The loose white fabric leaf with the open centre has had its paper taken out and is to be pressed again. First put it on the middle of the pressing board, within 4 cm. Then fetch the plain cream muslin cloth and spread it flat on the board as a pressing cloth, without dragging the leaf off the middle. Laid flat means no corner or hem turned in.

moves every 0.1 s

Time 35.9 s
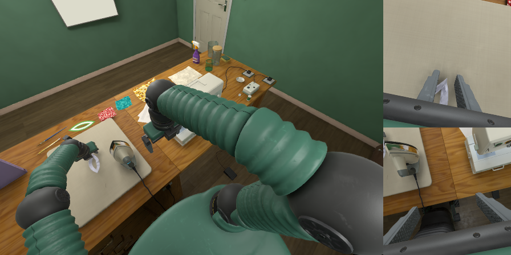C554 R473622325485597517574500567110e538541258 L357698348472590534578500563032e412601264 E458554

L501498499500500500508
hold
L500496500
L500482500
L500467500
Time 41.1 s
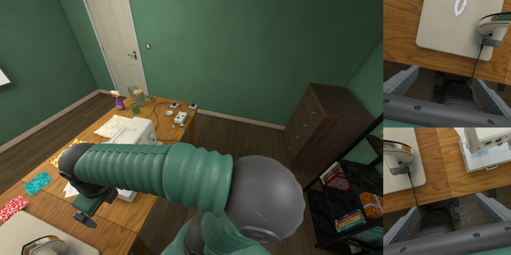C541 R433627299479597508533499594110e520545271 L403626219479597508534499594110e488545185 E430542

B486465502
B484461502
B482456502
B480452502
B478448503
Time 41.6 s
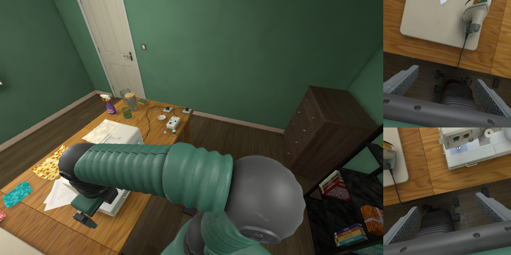C542 R432626299479597508533499594110e521545272 L403626219479597508534499594110e489545186 E430542

B477444503
B476441503
B475438503
B475436503
B474435504
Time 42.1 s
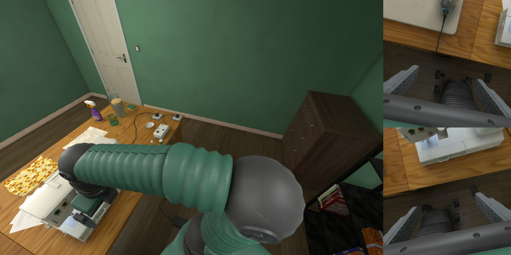C542 R432626299479597508533500594110e520545272 L403626219479597508534499594110e489545186 E430542

B473434504
B473434503
B473434503
B473434503
L501499500 B473435504
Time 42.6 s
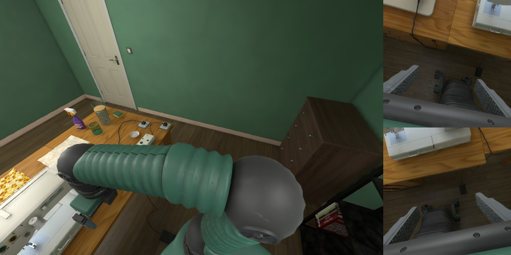C542 R432626298479597508533500594110e518545268 L403626218479597508534499594110e486545182 E430542

B474437504
B475439503
B477441503
B478444503
B479448502
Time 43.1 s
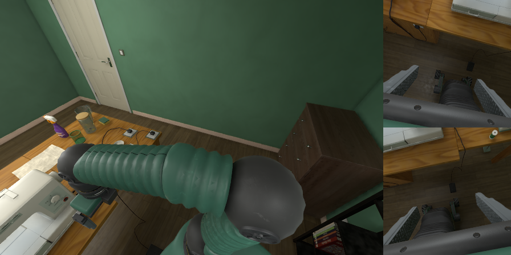C542 R432626298479597508533500594110e520545271 L403626218479597508534500594110e488545185 E430542

B480452502
B482456502
B484460502
B486466502
B488471502
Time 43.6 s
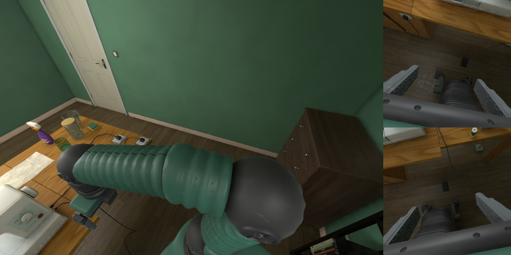C542 R432626298478597508533500594110e519545270 L402626218479597508534500594110e488545184 E430542

B490476501
B492482501
B495488501
B498494500
B499497500
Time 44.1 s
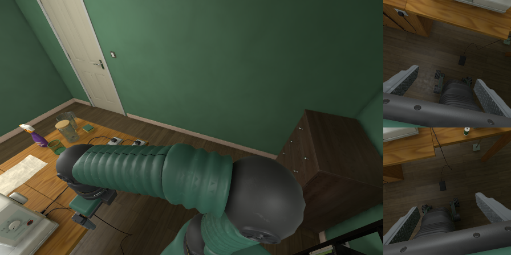C542 R432626298478597508533500594110e519545270 L402626217479597508534500594110e488545184 E430542

B500496502
B500492505
B499487507
B498481509
B499476511
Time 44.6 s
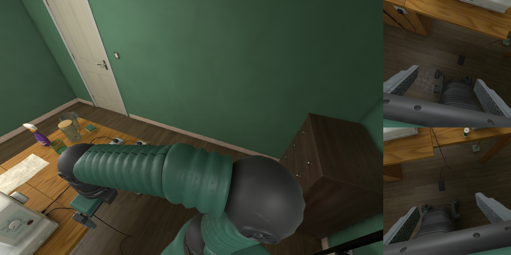C541 R432626299479597508533499594110e520545272 L403626219479597509534499594110e489545186 E430542

B499473513
B498469515
B497465517
B498461520
B498457522
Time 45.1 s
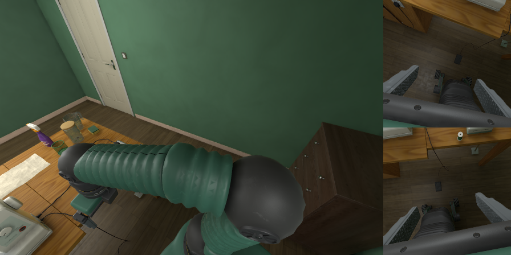C542 R432626299479597508533499594110e520545270 L403626219479597508534499594110e488545184 E430542

B497453523
B497450524
B498446526
B498443528
B497440530
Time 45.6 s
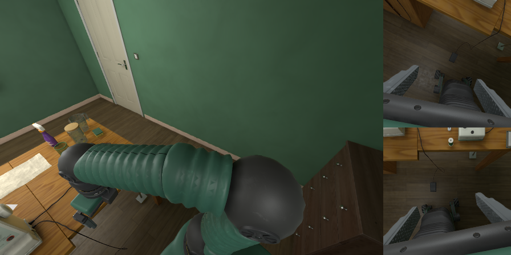C542 R432626299479597508533499594110e520545269 L403626219479597508534499594110e487545183 E430542

B497438531
B497436532
B497434533
B497431534
B497429534
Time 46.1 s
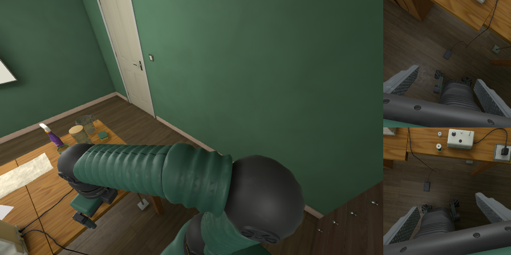C542 R432626299479597508533499594110e520545272 L403626219479597508534499594110e489545186 E430542

B497428535
B497428536
B497427536
B497427536
B497426536
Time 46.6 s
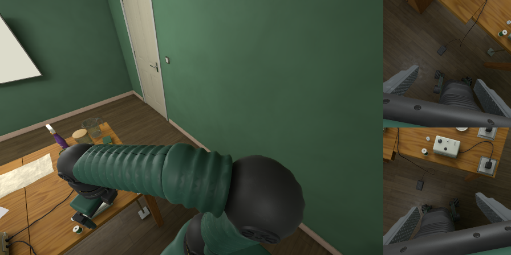C542 R432626299479597508533500594110e520545272 L403626218479597508534499594110e489545185 E430542

B497426536
B497427536
B497428536
B497429535
B497430535
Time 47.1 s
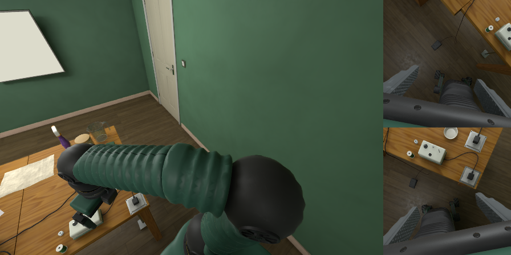C542 R432626298479597508533500594110e520545271 L403626218479597508534499594110e489545185 E430542

B497431534
B497433533
B497436532
B497438530
B497441529
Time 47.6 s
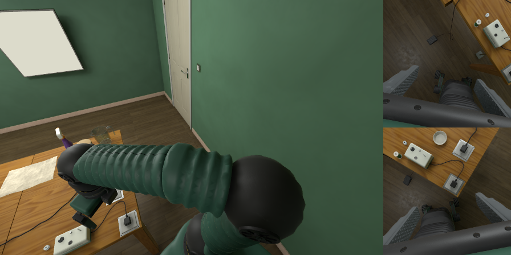C542 R432626298479597508533500594110e519545268 L403626218479597508534500594110e487545182 E430542

B497444528
B497446526
B498449525
B498453523
B498457521
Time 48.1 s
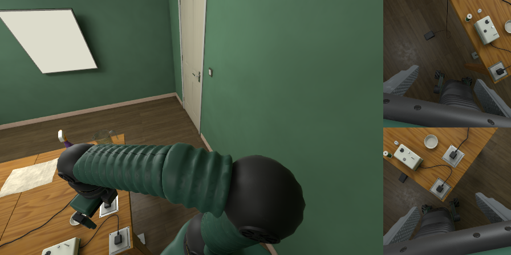C542 R432627298479597508533500594110e519545268 L403626218479597508534500594110e487545182 E430542

B498461519
B498465518
B498470516
B498474513
B498478510
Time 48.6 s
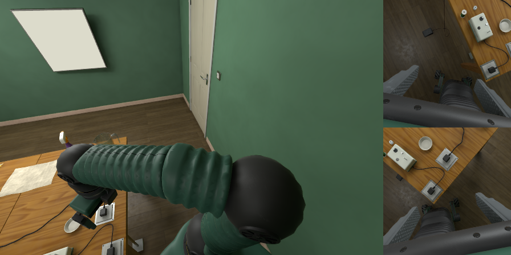C542 R432626298479597508533500594110e519545269 L403626218479597508534500594110e488545183 E430542

B499482509
B499486507
B499491504
B500496502
B500498501
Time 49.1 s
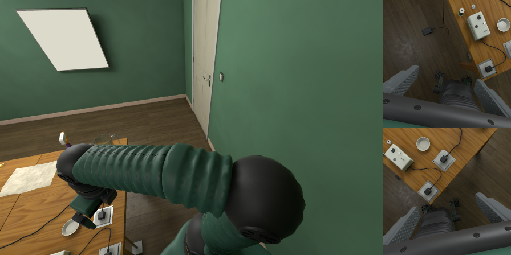C542 R432626298479597508533500594110e520545270 L402626218479597508534500594110e488545184 E430542

B500494503
B501489506
B501483509
B501477512
B501472515
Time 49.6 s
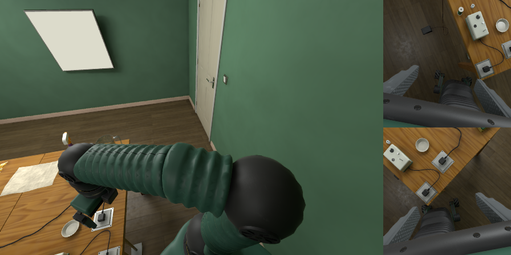C541 R432626299479597508533499594110e521545271 L403626219479597509534499594110e489545185 E430542

B502468517
B503463520
B503458522
B503454525
B503450527
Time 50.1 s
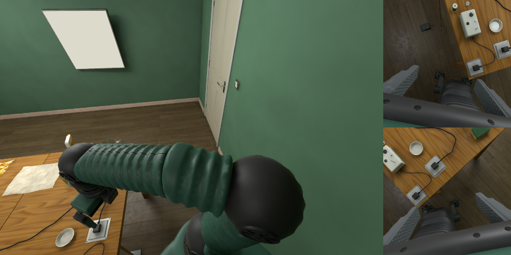C542 R432626299479597508533499594110e520545269 L403626219479597508534499594110e488545184 E430542

B503446529
B504443531
B505440532
B505437534
B505434535
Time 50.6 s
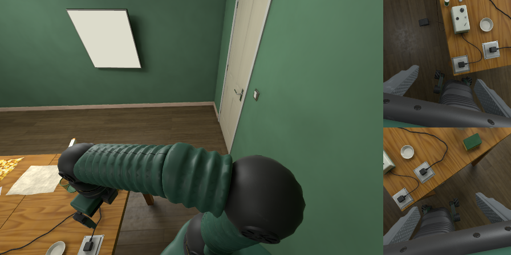C542 R432626299479597508533499594110e520545272 L403626219479597508534499594110e489545186 E430542

B505432536
B505430538
B505429539
B505428538
B506427538
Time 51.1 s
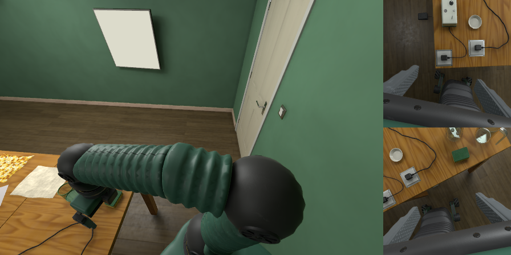C542 R432626299479597508533500594110e519545267 L403626218479597508534499594110e487545182 E430542

B506427539
B506428539
B505428539
B505429538
B505431537
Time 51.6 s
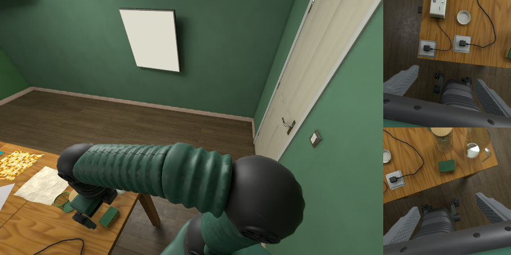C542 R432626298479597508533500594110e519545267 L403626218479597508534499594110e487545182 E430542

B505433536
B505435535
B505437534
B505440532
B504444530
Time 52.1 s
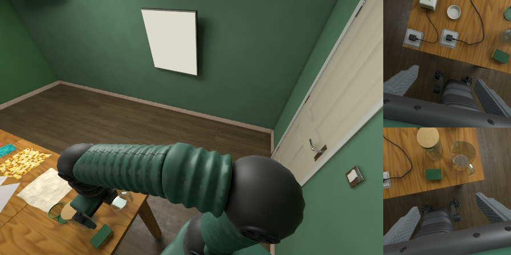C542 R432626298479597508533500594110e519545267 L403626218479597508534500594110e487545182 E430542

B503448528
B503451526
B503455524
B503460521
B502465519
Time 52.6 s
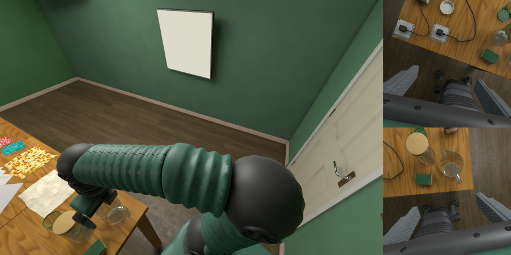C542 R432627298479597508533500594110e519545268 L403626218479597508534500594110e487545182 E430542

B501470517
B501475514
B501480511
B501485508
B501490505
